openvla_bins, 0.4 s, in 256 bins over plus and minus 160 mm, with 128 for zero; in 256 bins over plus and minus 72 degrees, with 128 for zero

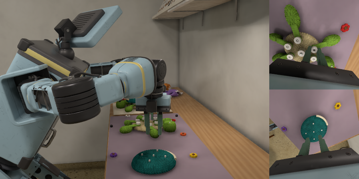R 65 140 842, 3 98 19, 97 1 -23, 30. L 103 138 1238, 2 98 19, 99 0 -14, 20. Base. Camera 440, -3 -98 -19

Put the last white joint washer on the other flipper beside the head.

128 128 128 128 128 128 69 128 134 129 128 128 128 1 128 128 128
